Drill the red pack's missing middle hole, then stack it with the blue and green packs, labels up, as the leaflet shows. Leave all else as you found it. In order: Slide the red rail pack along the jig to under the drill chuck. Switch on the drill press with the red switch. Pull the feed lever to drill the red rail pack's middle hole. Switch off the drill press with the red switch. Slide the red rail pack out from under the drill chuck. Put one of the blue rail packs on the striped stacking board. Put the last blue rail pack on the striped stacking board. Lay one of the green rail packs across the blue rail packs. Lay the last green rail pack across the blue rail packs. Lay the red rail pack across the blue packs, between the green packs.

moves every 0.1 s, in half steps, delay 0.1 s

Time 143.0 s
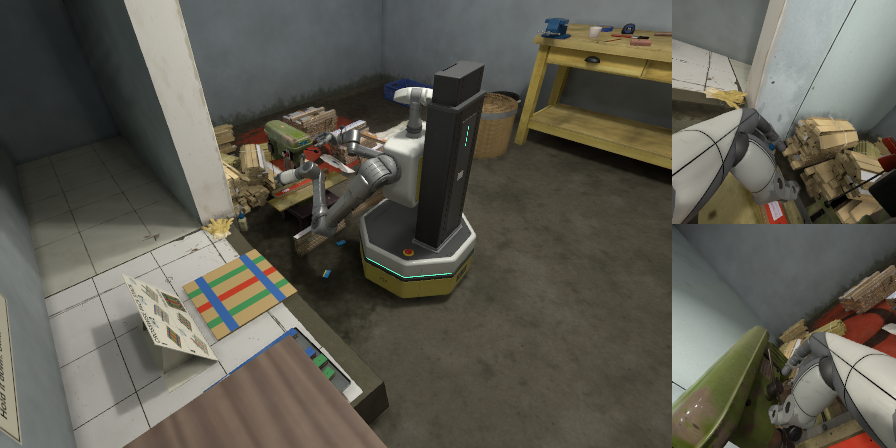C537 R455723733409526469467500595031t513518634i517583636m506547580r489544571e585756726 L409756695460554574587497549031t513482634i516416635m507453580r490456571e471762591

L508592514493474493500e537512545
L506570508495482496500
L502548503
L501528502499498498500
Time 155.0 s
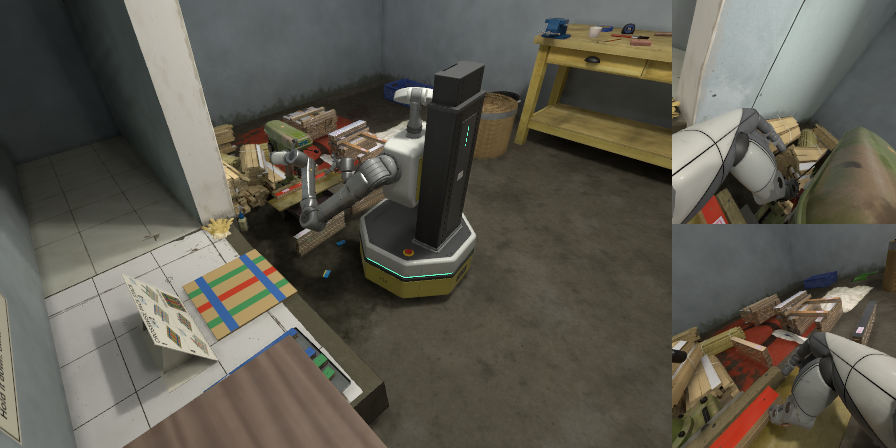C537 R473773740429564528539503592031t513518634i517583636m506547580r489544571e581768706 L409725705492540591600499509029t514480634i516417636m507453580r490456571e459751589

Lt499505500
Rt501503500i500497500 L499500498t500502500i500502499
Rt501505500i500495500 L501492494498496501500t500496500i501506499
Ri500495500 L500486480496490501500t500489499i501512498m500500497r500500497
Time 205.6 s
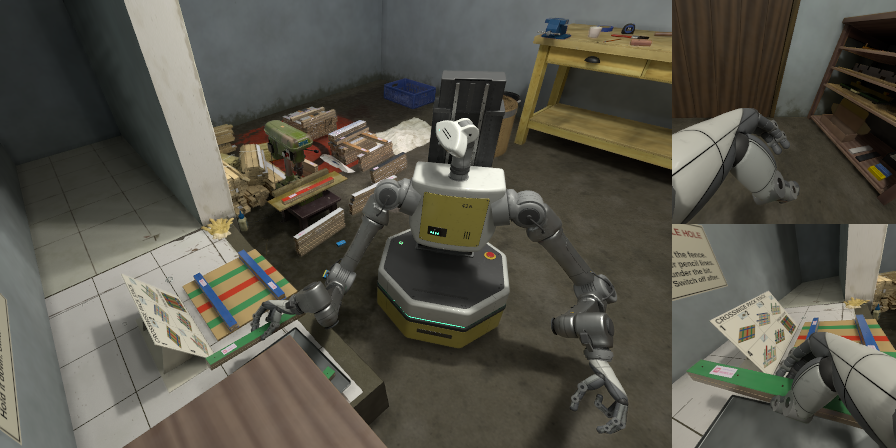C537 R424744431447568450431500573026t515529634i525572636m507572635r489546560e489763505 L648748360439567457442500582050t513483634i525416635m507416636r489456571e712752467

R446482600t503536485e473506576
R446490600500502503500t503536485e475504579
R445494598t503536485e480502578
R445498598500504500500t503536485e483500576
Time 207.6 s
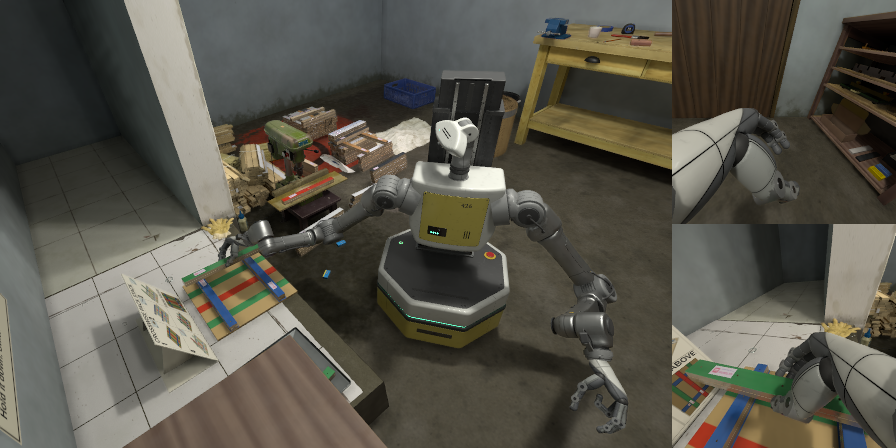C537 R367757531451577460436500577026t515529634i526571636m507572635r489546560e479755571 L648748360440567457442500582050t513483634i525416635m507416636r489456571e712752467

R491534519503502498500t502536486e505502504
R499522506t502536486
Rt502536486
R502498499t502536486
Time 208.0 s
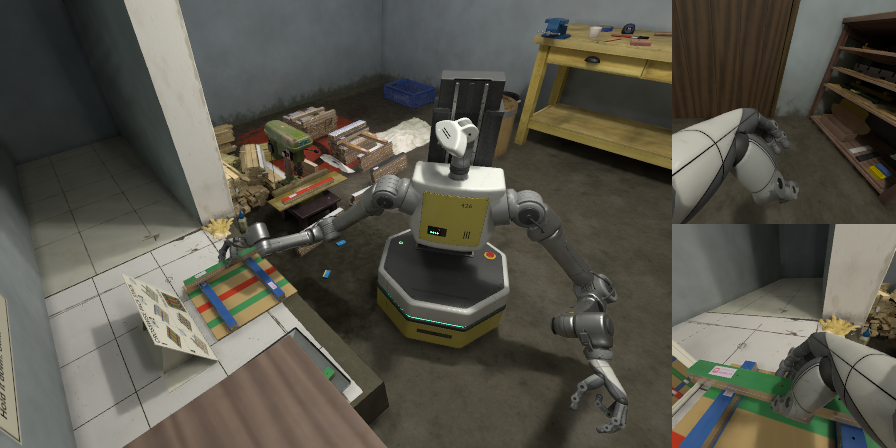C537 R364765536453580462437500578026t515529634i526571636m507572635r489546560e479755573 L648748360440567457442500582050t513483634i525416635m507416636r489456571e712752467

Rt502536486
Rt502536486
Rt502536486
Rt502536486
Rt501536486
Rt501536486
Rt501536486
R503494500t501536486
Rt501536486
Rt501536486
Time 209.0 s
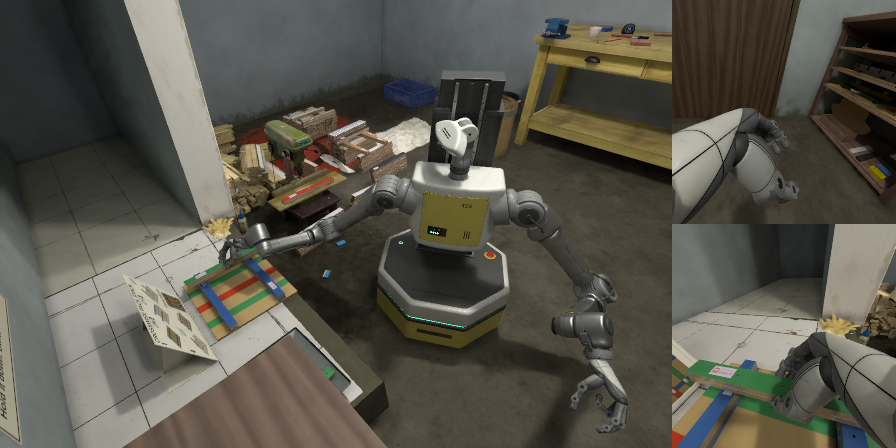C537 R365766536453580462437500578026t515529634i526571636m507572635r489546560e479755573 L648748360440567457442500582050t513483634i525416635m507416636r489456571e712752467

R500494500t501536486
R500496500t501536486
R500502500t501536486
R500512500501500502500t501536486
R499518498t501536486
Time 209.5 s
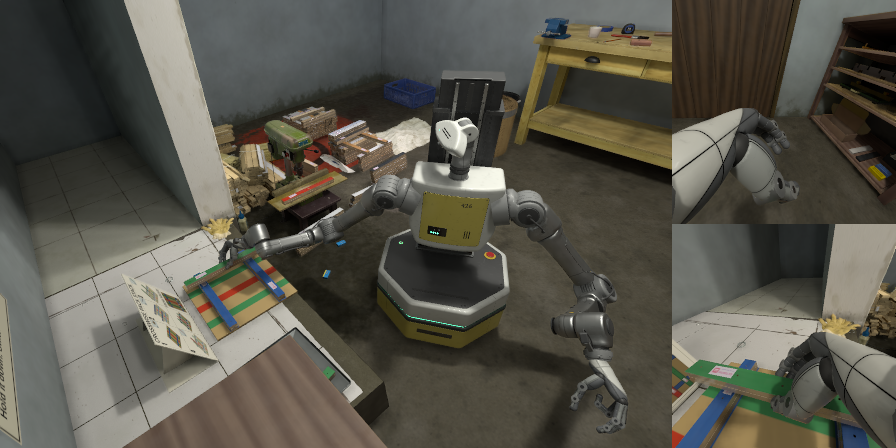C537 R364767536453580462437500578026t515529634i526571636m507572635r489546560e479756572 L648748360440567457442500582050t513483634i525416635m507416636r489456571e712752467

R500522497t501536486
R502518499t501536486
R500510500t501536486
Rt501536486
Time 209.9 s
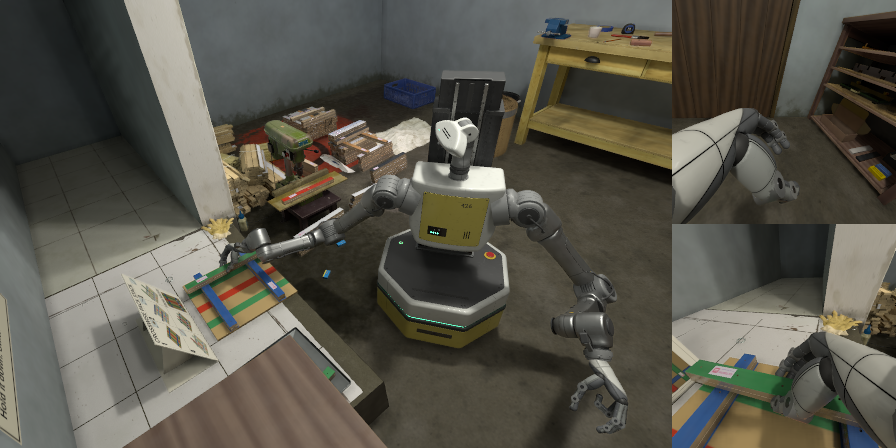C537 R364771535453580463437499578026t515529634i526571636m507572635r489546560e481757571 L648748360440567457442500582050t513483634i525416635m507416636r489456571e712752467

Rt501536486
Rt501536486
Rt501536486
R501498502t500528490i498485495m500487495
Rt500510498i499495499m500495499
R501496502t500499500i500501500m499500500
Rm499501500
Ri500501500
Rt500500499i500501500m500501500
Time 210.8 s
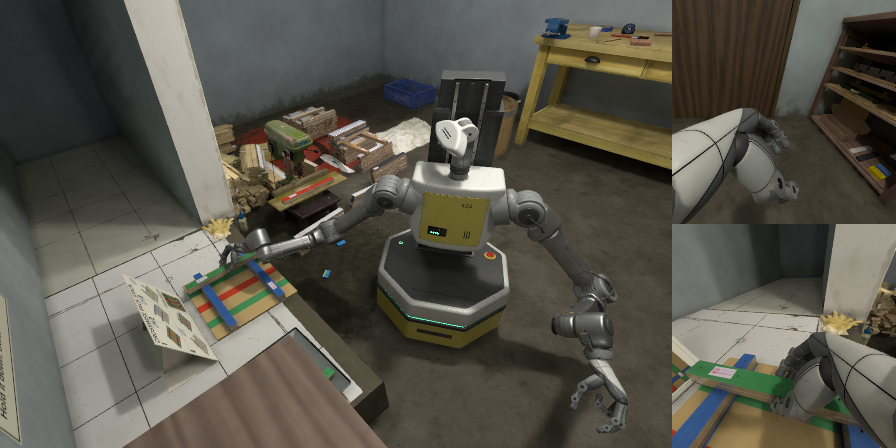C537 R364771536453580463437499578031t515526634i526573636m506573636r489546560e481757571 L648748360440567457442500582050t513483634i525416635m507416636r489456571e712752467

Rt500498500i500503500m500503500
Rt499494500i500506500m501507500r500499503
Rt499495500i500504500m500505500r500499506
Rt500498500m500502500r500499506
Rt500501500r500499506
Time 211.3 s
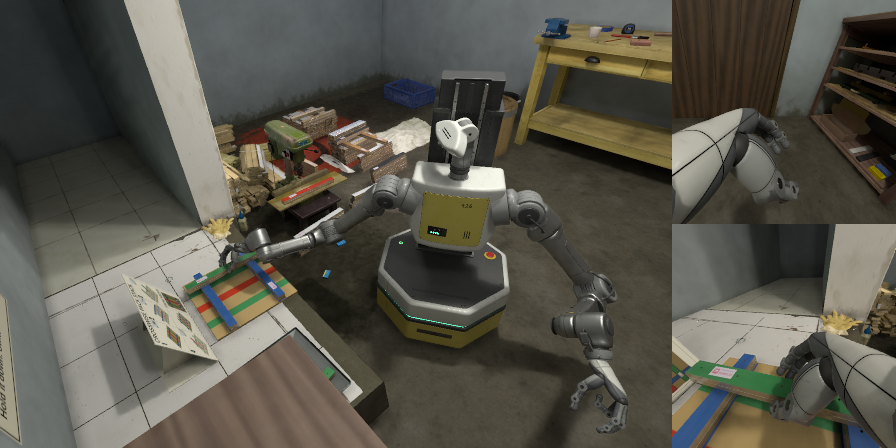C537 R364771536453580463437499578041t514522634i526578636m507579636r489545563e481757571 L648748360440567457442500582050t513483634i525416635m507416636r489456571e712752467

Rr500499505
R502496499r500498504
hold
R500494500
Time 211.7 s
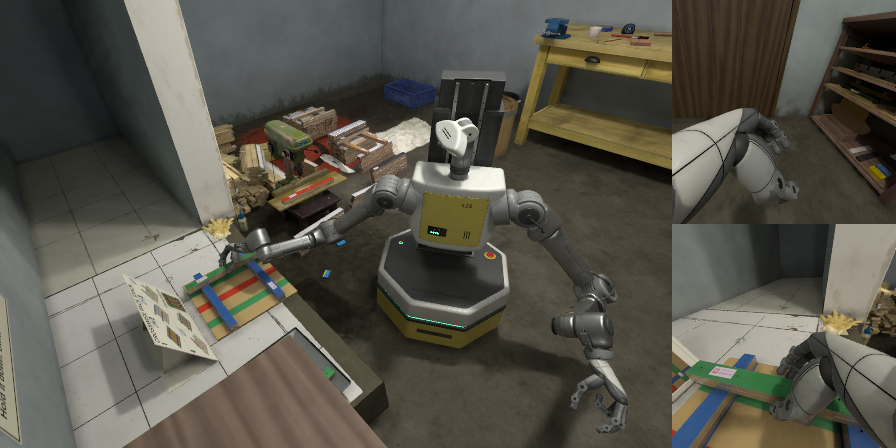C537 R364771536453580463437499578040t514523634i526578636m507579636r489544570e481757571 L648748360440567457442500582050t513483634i525416635m507416636r489456571e712752467

R500486500r500500501
R500472497
R502458479498500504500e488492497
R505450455495500506500
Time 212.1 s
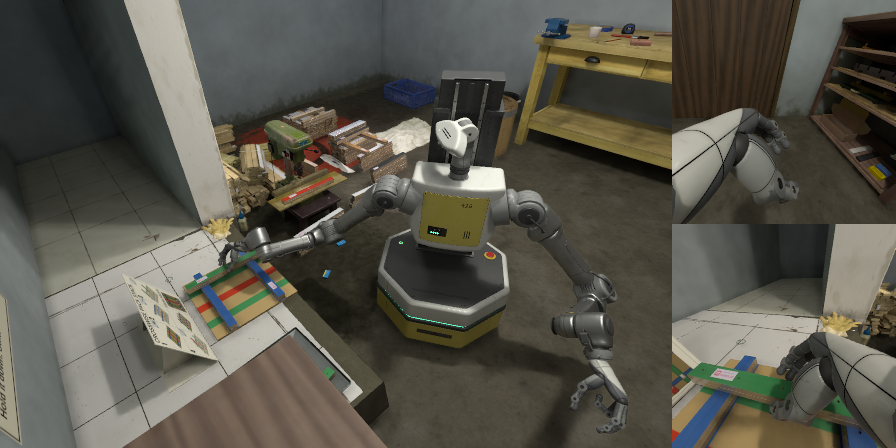C537 R364769535453580463437499578040t514523634i526578636m507579636r489543571e480757571 L648748360440567457442500582050t513483634i525416635m507416636r489456571e712752467

R507458424491498511500
R508468401489496513500
R514486389491496511500e497516441
R519492388493496510500e499516440
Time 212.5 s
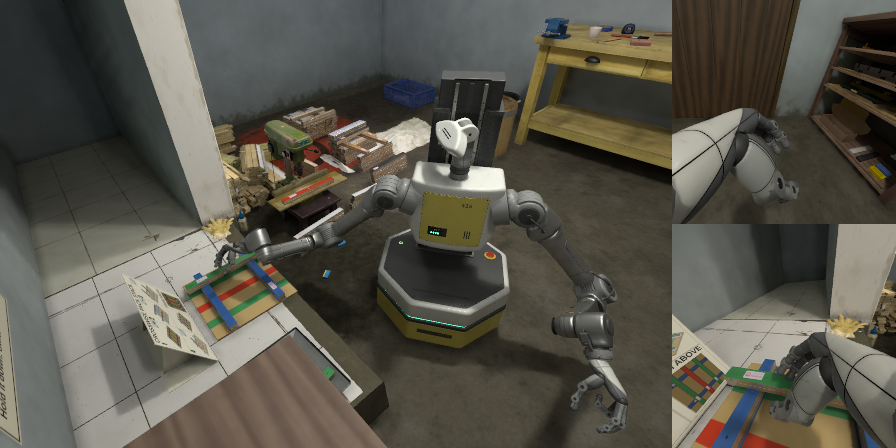C537 R365761521448574458436499577040t514523634i526578636m507579636r489543571e478758564 L648748360440567457442500582050t513483634i525416635m507416636r489456571e712752467

R521498389491496509500e503516436
R523498388491496509500e503516432
R526498388493496507500e504514430
R530500390496496505500e504512430
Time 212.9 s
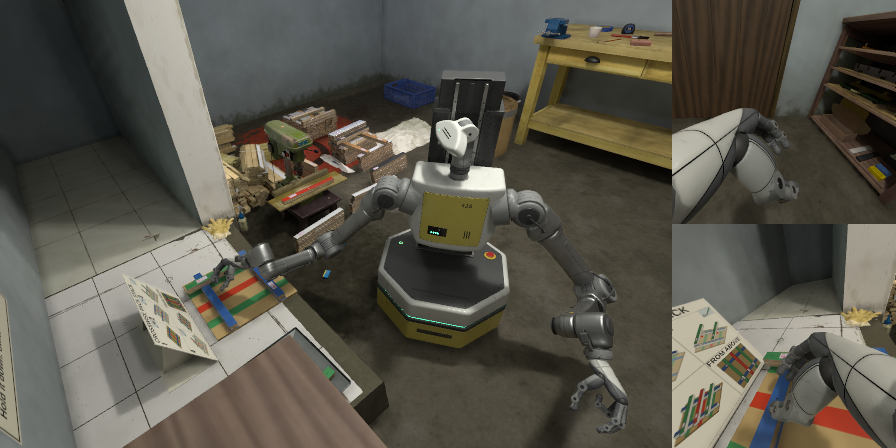C537 R369760498444569453435498576040t514523634i526578636m507579636r489543571e478761551 L648748360440567457442500582050t513483634i525416635m507416636r489456571e712752467

R534498392495496503500e507508431
R538500392497496502500e509506430
R541498392498496501500e509504430
R545498394e510502429
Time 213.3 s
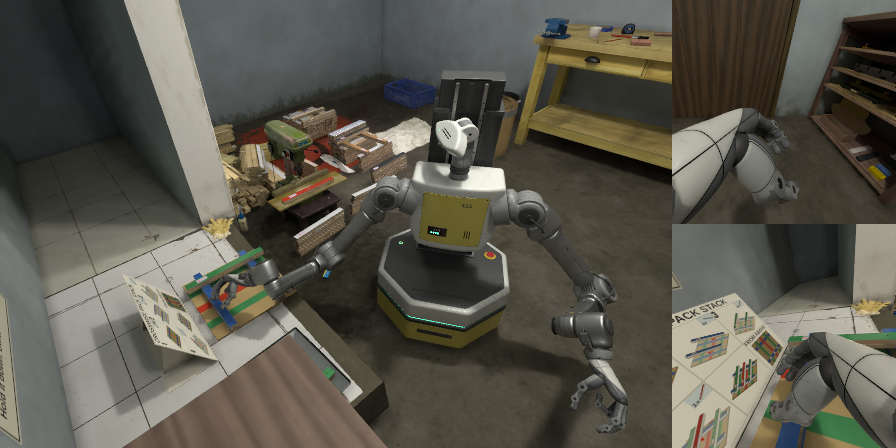C537 R376760475443566450433498574040t514523634i526578636m507579636r489543571e479763536 L648748360440567457442500582050t513483634i525416635m507416636r489456571e712752467

R547498397498496501500e513500429
R550498398e516498430
R554498400500496500500e517498431
R558498402e520498432
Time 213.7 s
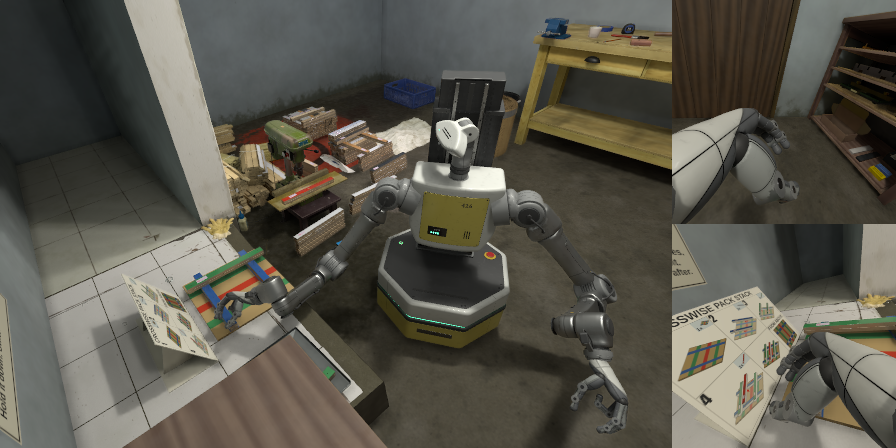C537 R385760453444565449431498573040t514523634i526578636m507579636r489543571e482763522 L648748360440567457442500582050t513483634i525416635m507416636r489456571e712752467

R562500404499496498500e525498435
R566500406499496498500e528496436
R567498408500496500500e529494437
R570500408500496500500e532492438
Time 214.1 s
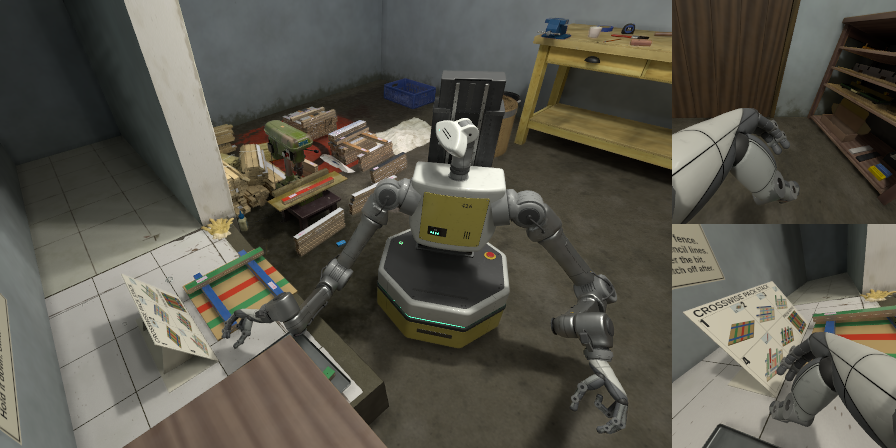C537 R396760435445566448430498571040t514523634i526578636m507579636r489543571e487762508 L648748360440567457442500582050t513483634i525416635m507416636r489456571e712752467

R572502412500496497500e535492438
R576506414502496496500e536490440
R578510420504496495500
R582512422505496494500
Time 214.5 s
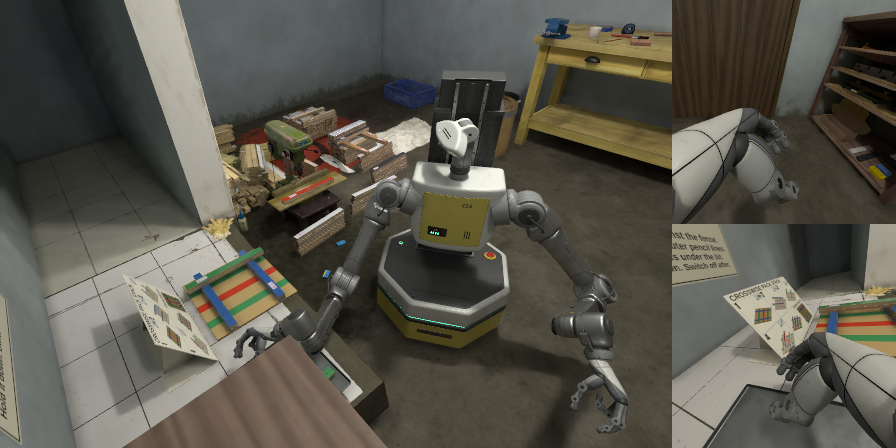C537 R413761415447567447428498570040t514523634i526578636m507579636r489543571e494761495 L648748360440567457442500582050t513483634i525416635m507416636r489456571e712752467

R583514424505496494500
R584514425507496493500
R585516427509496491500
R586516431510496490500
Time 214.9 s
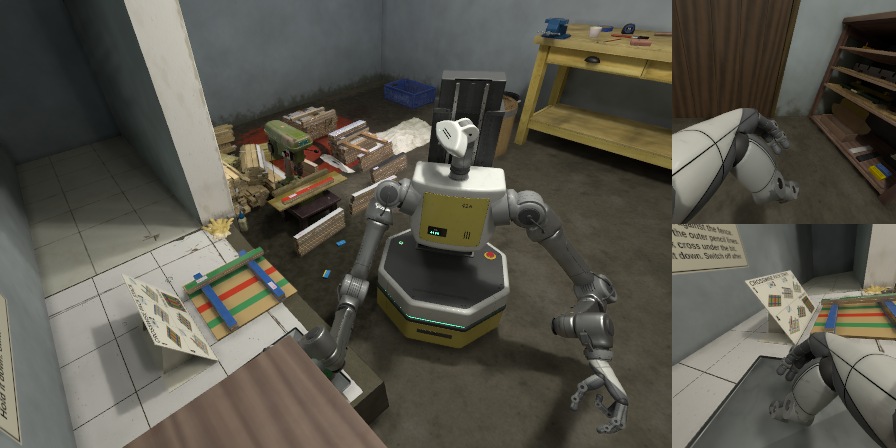C537 R428764400451570449427498568040t514523634i526578636m507579636r489543571e503758483 L648748360440567457442500582050t513483634i525416635m507416636r489456571e712752467

R582516439512496489500e537472449
R570514450510496490500
R547510466509498491500
R529506479
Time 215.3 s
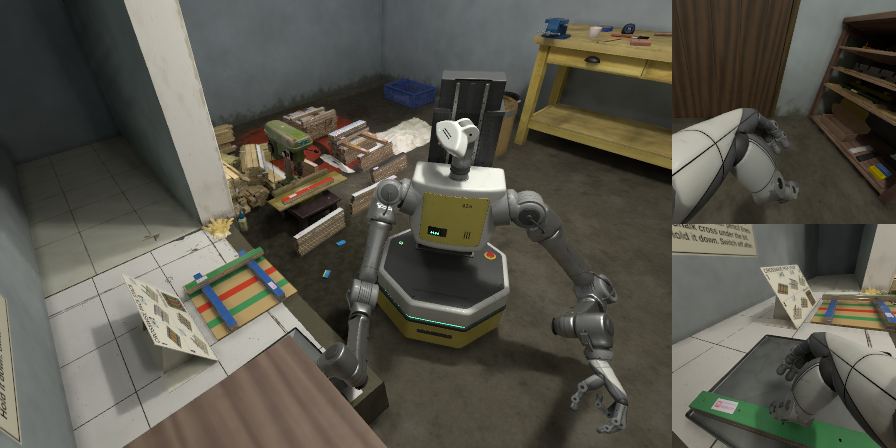C537 R446768386457578454425498566040t514523634i526578636m507579636r489543571e511752473 L648748360440567457442500582050t513483634i525416635m507416636r489456571e712752467

R514502492502500496500
R506500498
hold
hold
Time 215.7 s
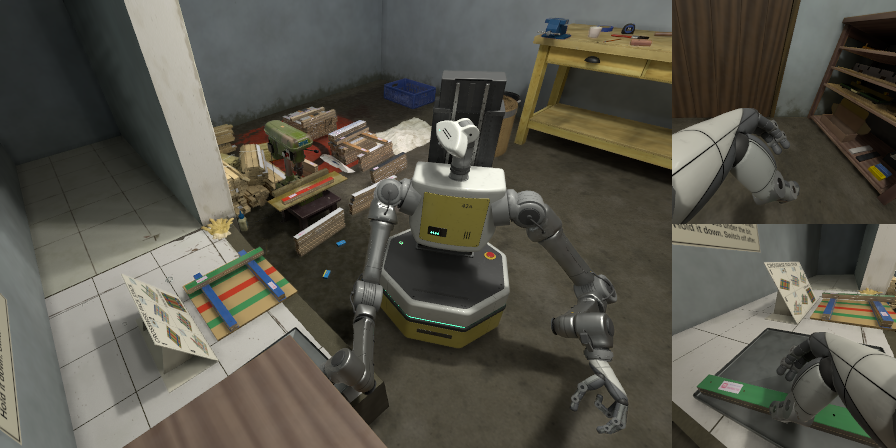C537 R451769383460580456425498566040t514523634i526578636m507579636r489543571e513750469 L648748360440567457442500582050t513483634i525416635m507416636r489456571e712752467

hold
hold
R498500501
R498502501
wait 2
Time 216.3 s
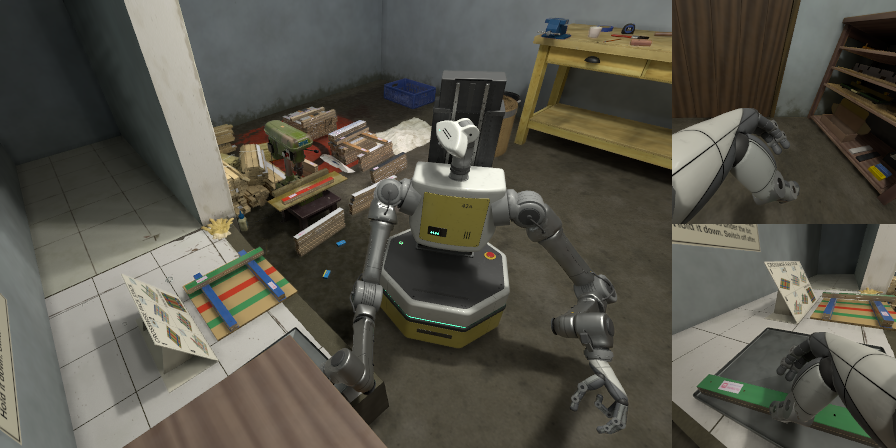C537 R451769383460580456425499566040t514523634i526578636m507579636r489543571e513750469 L648748360440567457442500582050t513483634i525416635m507416636r489456571e713752467

hold
R501508502
R502518503499498498500
R502528503
R501530502
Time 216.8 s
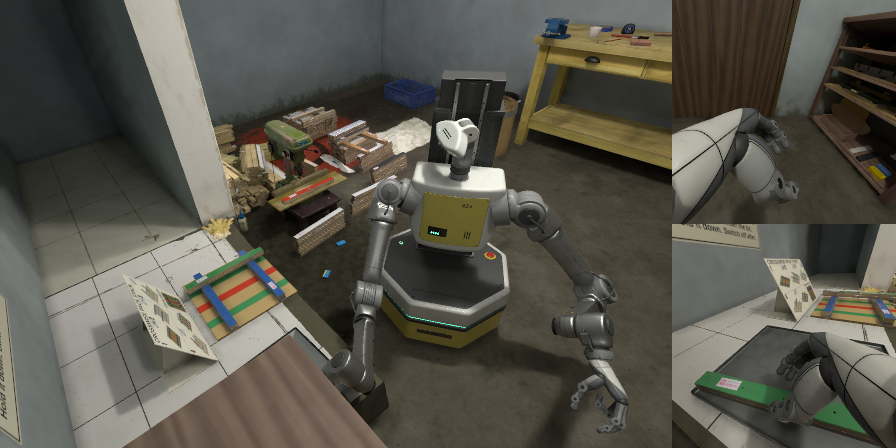C537 R451772383461580455424499565040t514523634i526578636m507579636r489543571e514751470 L648748360439567457442500582050t513483634i525416635m507416636r489456571e712752467

R501528502
R501524502
R500520500
R500518500
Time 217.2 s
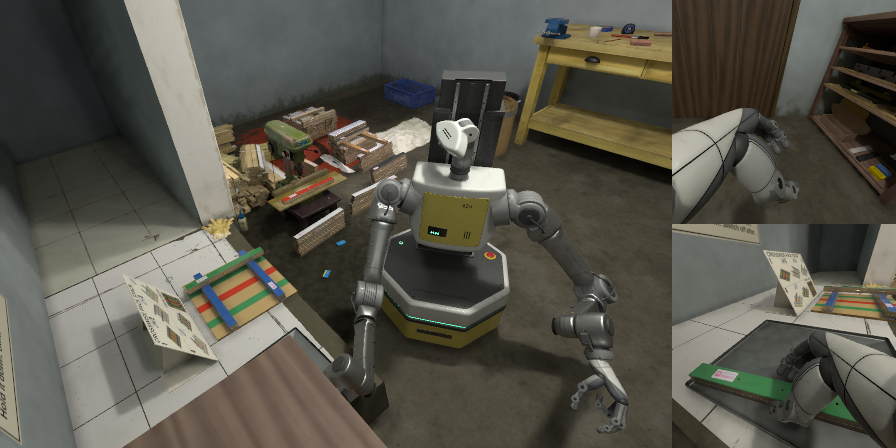C537 R451778383461580455424499565040t514523634i526578636m507579636r489543571e514753471 L648748360439567457442500582050t513483634i525416635m507416636r489456571e712752467

R501510502
hold
R498500501
hold
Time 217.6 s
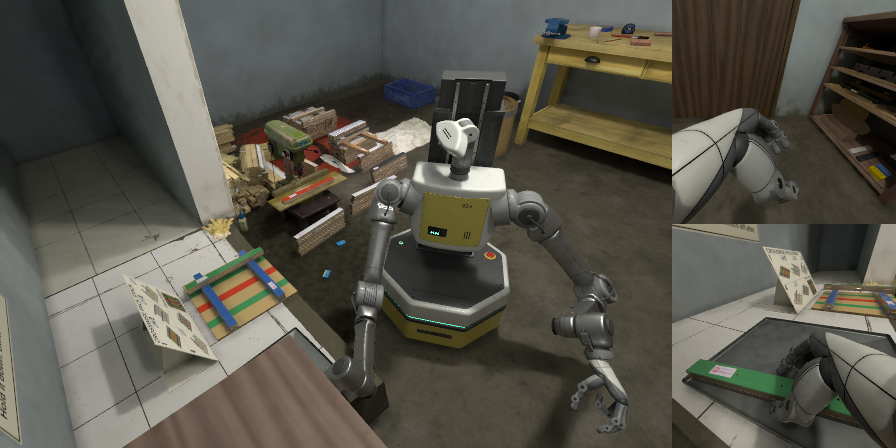C537 R451780383461580455424499565040t514523634i526578636m507579636r489543571e515753472 L648748360439567457442500582050t513483634i525416635m507416636r489456571e712752467

Rt500502500i500497500m500497500
Rt501505500i500493500m500494500
Rt501508500i500490499m500491499
Rt502510500i500493499m500490499
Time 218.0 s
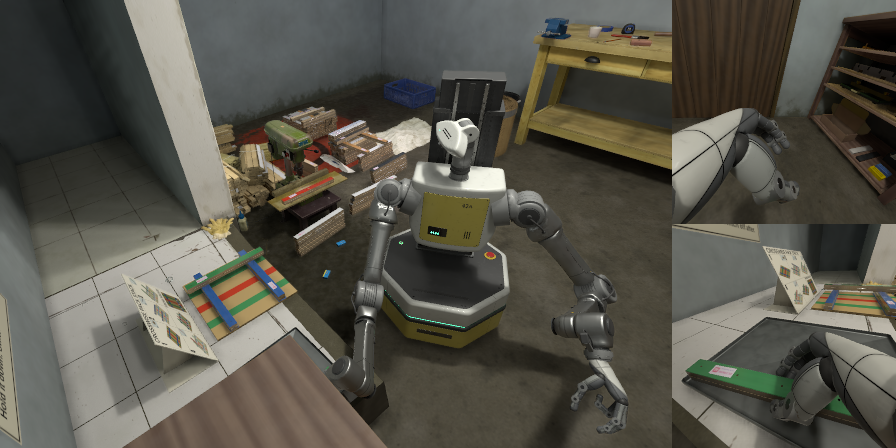C537 R451780383461580455424499565032t514526634i526574636m506575636r489543571e514753472 L648748360439567457442500582050t513483634i525416635m507416636r489456571e712752467

Rt500500499i499498500m500499500
Rt501514496i498493498m500495497r500500498
Rt503527491i498486496m500488495r500500497
Rt504537486i498481494m499483493r500500497
R501496502t504536486i498482494r500500497
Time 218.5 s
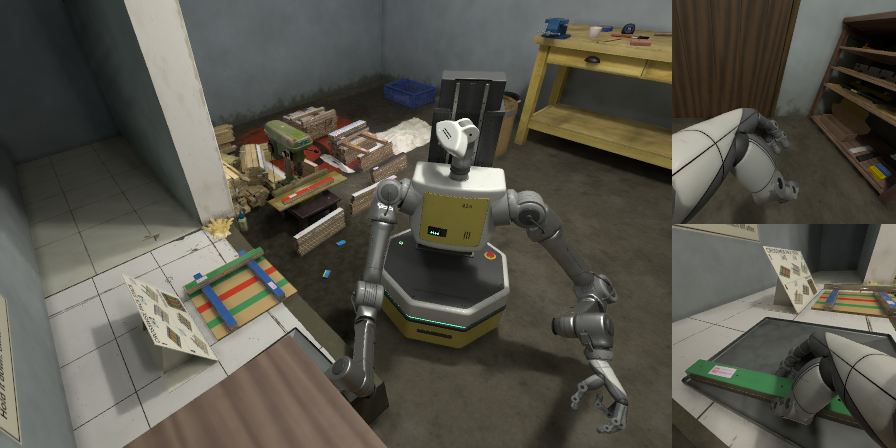C537 R451780383461580455424499565027t515528634i526571636m507571635r489543569e514753472 L648748360440567457442500582050t513483634i525416635m507416636r489456571e712752467

R501486502t504536486i497481494m499483493r500500497
R500472503t504536486r500500497
R494446509497500502500t504536486r500500497
R491426521495500503500t504536486r500501497
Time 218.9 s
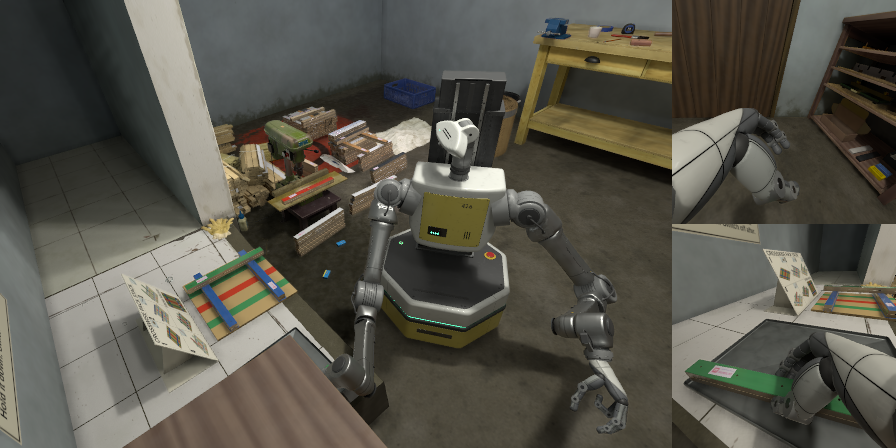C537 R451777384461580455424499565026t515528634i526571636m507571635r489543566e514753472 L648748360440567457442500582050t513483634i525416635m507416636r489456571e712752467

R484410536493500507500t504536486r500501497
R478404548491500509500t504536486r500501497e474514526
R473404559490502510500t504536486r500501498e468514530
R469408566490502510500t503536486
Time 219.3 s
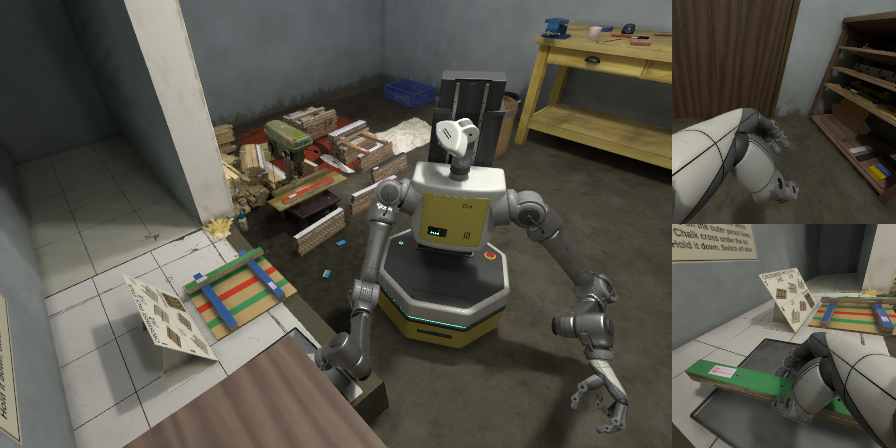C537 R447759391457576451424499565026t515528634i526571636m507571635r489545562e511755475 L648748360439567457442500582050t513483634i525416635m507416636r489456571e713752467

R466418573491502509500t503536486r500502499
R461426580491502509500t503536486
R458434586491502509500t503536486
R455440589493504507500t503536486
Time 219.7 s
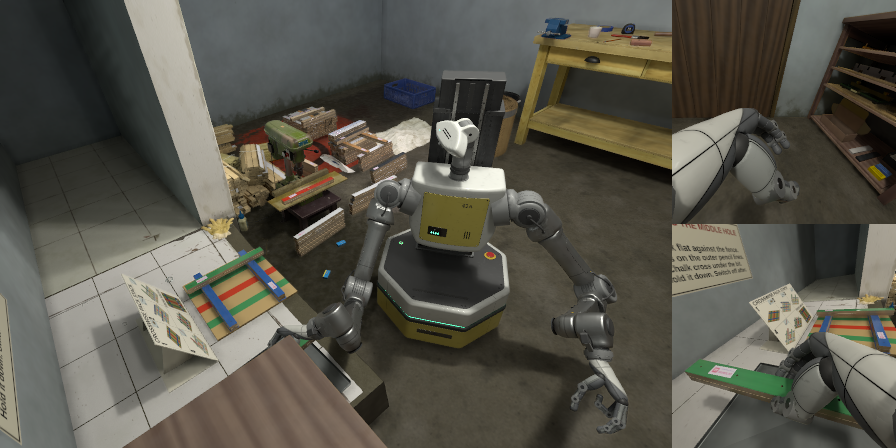C537 R440743406452570446425499566026t515528634i526571636m507571635r489547560e505759483 L648748360439567457442500582050t513483634i525416635m507416636r489456571e713752467

R454452594493504505500t503536486e463514548
R452466598495504503500t503536486e462514554
R450480602497504502500t503536486e465518562
R450488602500506503500t503536486e471516563
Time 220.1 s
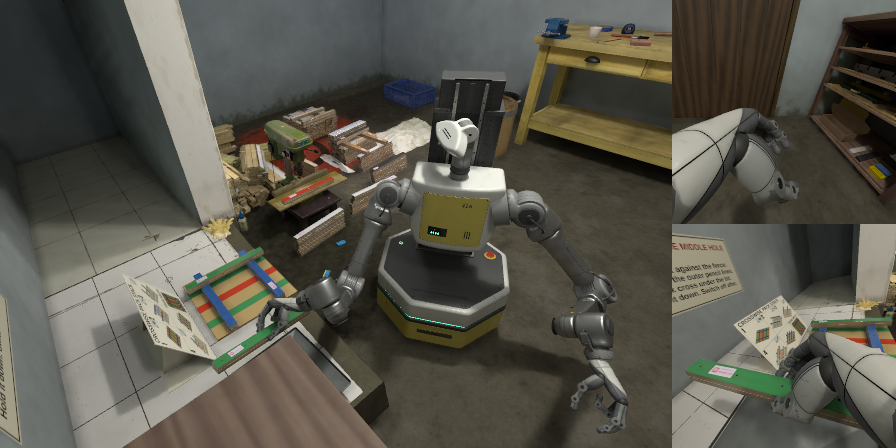C537 R431734426449566444426500567026t515528634i526571636m507571635r489547560e498762493 L648748360439567457442500582050t513483634i525416635m507416636r489456571e713752467

R450494602501506502500t503536486e474516563
R450496602500506500500t503536486e477514563
R450498602500506500500t503536486e478512565
R450500602502506499500t503536486e479510567
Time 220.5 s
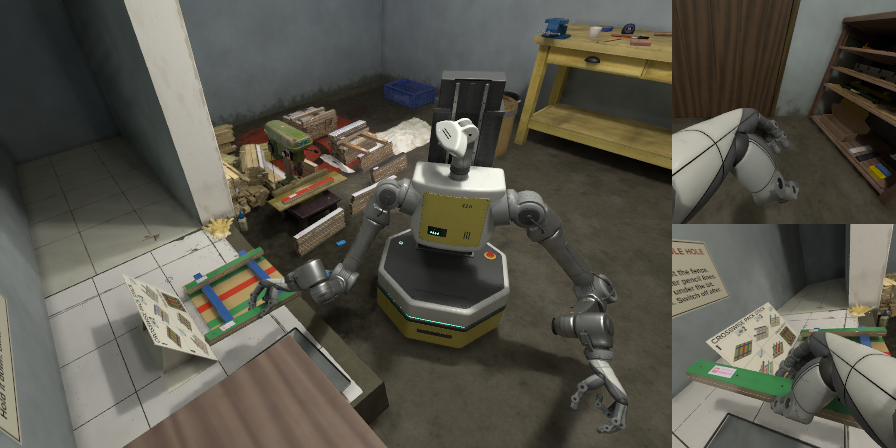C537 R420734447447565446428500570026t515528634i526571636m507571635r489547560e492765506 L648748360439567457442500582050t513483634i525416635m507416636r489456571e713752467

R452508601503506498500t503536486e483510566
R450516599505506497500t503536486e486510566
R452528598507508495500t503536486e492510567
R454536594507508493500t503536486e495508565
